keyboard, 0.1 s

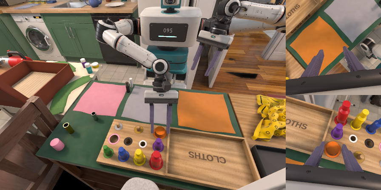R 49 496 291, -4 82 -57, -100 -1 5, 54. L 260 375 537, -25 94 -23, -68 0 73, 62. Base. Camera 553, -3 70 71, 100 5 0

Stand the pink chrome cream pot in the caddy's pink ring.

R> r13 w5
